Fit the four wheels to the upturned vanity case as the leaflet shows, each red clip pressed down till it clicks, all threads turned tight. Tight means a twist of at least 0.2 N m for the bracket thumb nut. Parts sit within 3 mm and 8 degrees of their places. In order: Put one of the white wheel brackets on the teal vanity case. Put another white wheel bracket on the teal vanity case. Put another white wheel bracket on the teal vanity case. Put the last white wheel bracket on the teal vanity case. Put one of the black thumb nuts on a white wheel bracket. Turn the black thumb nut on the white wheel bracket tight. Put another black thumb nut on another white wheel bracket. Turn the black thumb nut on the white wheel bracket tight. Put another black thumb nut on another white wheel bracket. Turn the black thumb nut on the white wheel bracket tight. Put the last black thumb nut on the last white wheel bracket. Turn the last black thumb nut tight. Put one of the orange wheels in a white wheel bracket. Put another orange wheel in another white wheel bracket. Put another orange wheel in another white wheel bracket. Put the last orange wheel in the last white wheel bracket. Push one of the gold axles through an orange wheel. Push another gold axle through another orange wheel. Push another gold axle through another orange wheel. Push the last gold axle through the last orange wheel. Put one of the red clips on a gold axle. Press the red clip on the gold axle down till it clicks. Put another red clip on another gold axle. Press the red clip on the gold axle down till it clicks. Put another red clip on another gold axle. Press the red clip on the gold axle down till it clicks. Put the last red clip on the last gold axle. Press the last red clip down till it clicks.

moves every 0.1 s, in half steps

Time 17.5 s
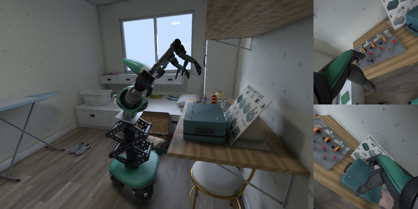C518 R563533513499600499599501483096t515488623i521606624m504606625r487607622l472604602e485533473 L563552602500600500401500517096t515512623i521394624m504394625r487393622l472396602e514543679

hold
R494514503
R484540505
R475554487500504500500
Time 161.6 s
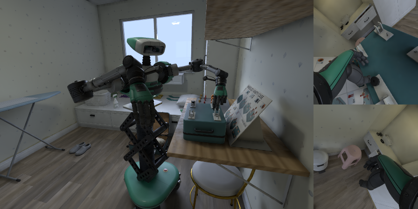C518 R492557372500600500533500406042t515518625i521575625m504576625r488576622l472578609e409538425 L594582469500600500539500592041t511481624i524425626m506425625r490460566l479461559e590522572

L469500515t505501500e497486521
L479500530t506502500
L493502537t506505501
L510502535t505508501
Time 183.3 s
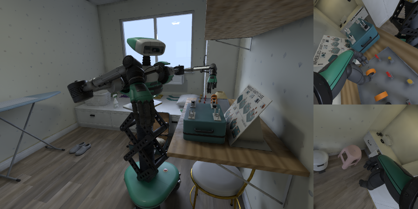C518 R492557372500600500533500406042t515518625i521575625m504576625r488576622l472578609e409538425 L617578565500600499540501592037t515479624i524427625m507428625r490460566l479461560e560537633

L515514568502462501500e457526524
L517514569500462500500
L517516569500464500500
L516516570503464499500
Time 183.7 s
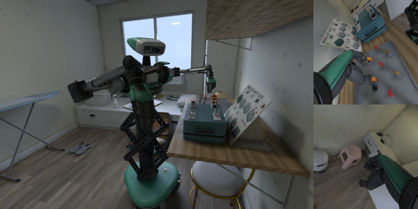C518 R492557372500600500533500406042t515518625i521575625m504576625r488576622l472578609e409538425 L622582581500600499509501600037t515479624i524427625m507428625r490460566l479461560e551541638

L516516570503462499500
L515516568500462500500
L515516568500462500500
L517516569501462498500
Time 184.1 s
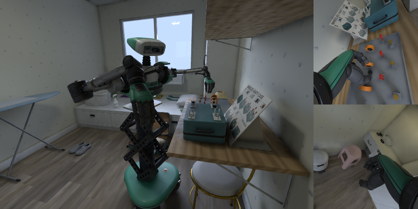C518 R492557372500600500533500406042t515518625i521575625m504576625r488576622l472578609e409538425 L625586595500600499484501599037t515479624i524427625m507428625r490460566l479461560e542543641

L517516569501462498500e473512508
L517516569500462500500e477514505
L516516566500464500500
L515516568502464501500
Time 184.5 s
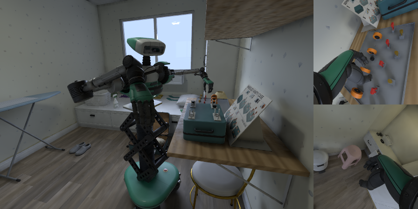C518 R492556372500600500533500406042t515518625i521575625m504576625r488576622l472578609e409538425 L628589610500600499457501590037t515479624i524427625m507428625r490460566l479461560e537546643

L515518569502462501500
L517518569501462498500
L520520572501464498500
L520522584500466500500
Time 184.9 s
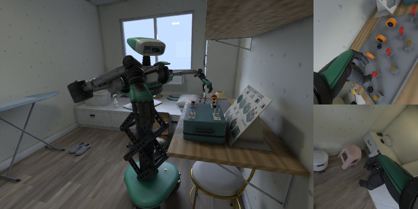C518 R492557372500600500533500406042t515518625i521575625m504576625r488576622l472578609e409538425 L632593625500600500433500575037t515479624i524427625m507428625r490460566l479461560e534546644

L520522584500474500500
L519520570501486498500e515508494
L513514548501494498500
L506506522
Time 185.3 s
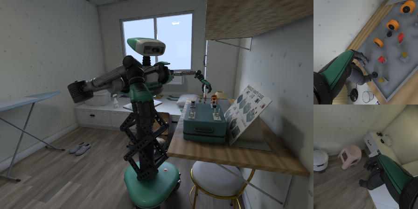C518 R492557372500600500533500406042t515518625i521575625m504576625r488576622l472578609e409538425 L636598642501600500422501563037t515479624i524427625m507428625r490460566l479461560e537547643

hold
hold
hold
hold
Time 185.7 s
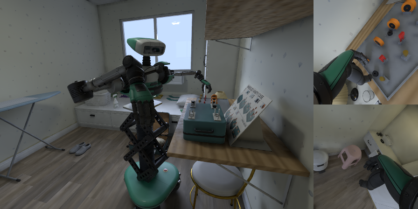C518 R492557372500600500533500406042t515518625i521575625m504576625r488576622l472578609e409538425 L636598643501600500422501563037t515479624i524427625m507428625r490460566l479461560e537547643

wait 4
L499500502
hold
hold
hold
L495512504501498503500
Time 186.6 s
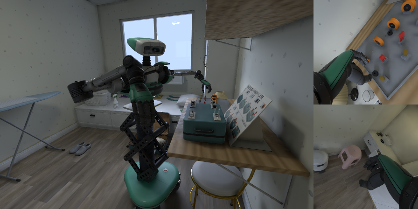C518 R492557372500600500533500406042t515518625i521575625m504576625r488576622l472578609e409538425 L636598643501600500422501563037t515479624i524427625m507428625r490460566l479461560e537547643

L493526508
L496538507
L501546503
L502548501
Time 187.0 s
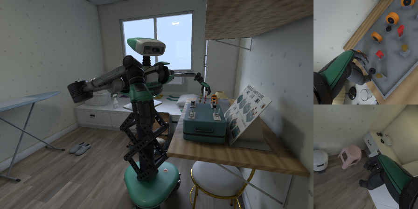C518 R492557372500600500533500406042t515518625i521575625m504576625r488576622l472578609e409538425 L635606645499600500421499562037t515479624i524427625m507428625r490460566l479461560e538548642

L500546500
L498536499
L498526499
L501512498
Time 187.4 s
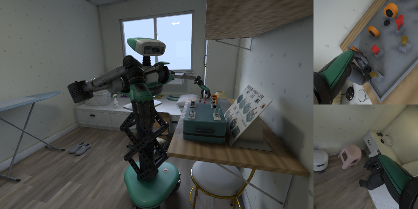C518 R492557372500600500533500406042t515518625i521575625m504576625r488576622l472578609e409538425 L635614645499600501421499562037t515479624i524427625m507428625r490460566l479461560e539550642

hold
L500500500
Lt500497500i500502500m500502500
Lt500495500i500504500m500504500
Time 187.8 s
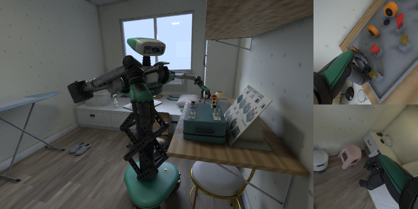C518 R492557372500600500533500406042t515518625i521575625m504576625r488576622l472578609e409538425 L635615645500600501421499562034t515478624i524428625m507429625r490460566l479461560e539550641

Lt500495500
Lt500495500i500504500m500504500
Lt500495500i500504501m500504501
Lt500495500i500504501m500504501
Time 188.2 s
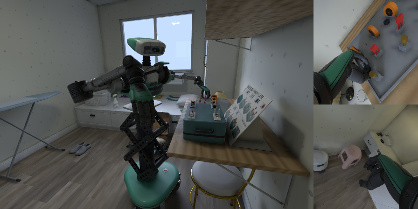C518 R492557372500600500533500406042t515518625i521575625m504576625r488576622l472578609e409538425 L635615645500600501421499562024t515473625i524433626m507434626r490460566l479461560e539550642

Lt500495500i500505500m500505500
Lt500495500i500507500m500506500
Lt500500499i500505499m500501499
Lt500494498i499503499m500502499
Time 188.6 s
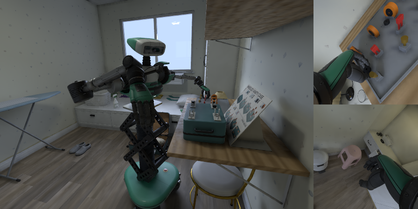C518 R492557372500600500533500406042t515518625i521575625m504576625r488576622l472578609e409538425 L635615644500600501421499562020t515472625i525437626m507437626r490460566l479461560e539550641

Lt501488496i499504498m500504498r500500497l501500498
Lt501484496i498506498m499506498
Lr500500497l501500497
Lt501487497r500500497l501500497
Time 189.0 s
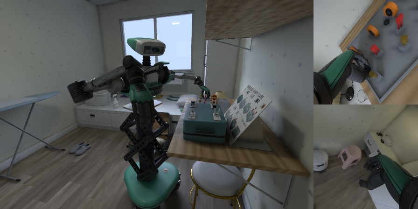C518 R492557372500600500533500406042t515518625i521575625m504576625r488576622l472578609e409538425 L635615644500600501421499562018t515469624i524437626m506437625r490460563l479461557e539550642

Li499507498r500500497
Lr500500497l500500498
Lr500500497l500500498
L500496500
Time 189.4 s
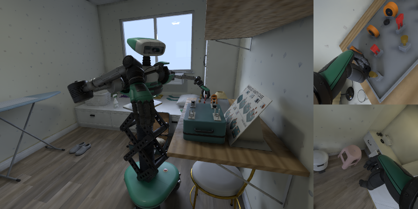C518 R492557372500600500533500406042t515518625i521575625m504576625r488576622l472578609e409538425 L635615645500600501421499562017t515469624i524437626m506437626r491460559l479461554e539550642

L500482500m500506497r500499498l500499498
L500464500
L498448499
L496436500r499499499l500499499
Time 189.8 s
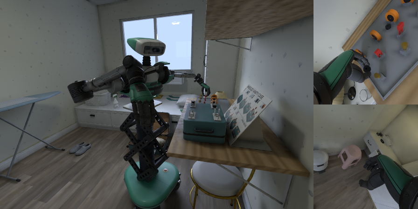C518 R492557372500600500533500406042t515518625i521575625m504576625r488576622l472578609e409538425 L635606644500600501422499562017t515469624i524437626m506437625r491459557l479460552e537548642

L494422499
L493408496
L493402496r500499499l500499499e494488503
L492402493
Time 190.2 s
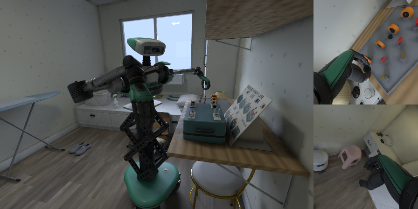C518 R492557372500600500533500406042t515518625i521575625m504576625r488576622l472578609e409538425 L634586644500600500421500562017t515469624i524437626m506437625r490458556l478459551e535545643

L492402493
L489402494
L489404494
L490404492
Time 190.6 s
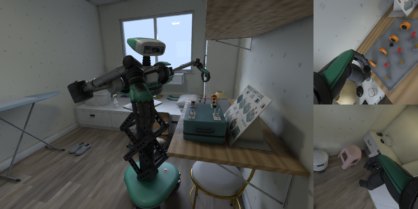C518 R492557372500600500533500406042t515518625i521575625m504576625r488576622l472578609e409538425 L632565642500600500421500562017t515469624i524437626m506437625r490458556l478458551e535541644

L490408492
L491416495502500501500e523486495
L493434496e522492494
L497454496
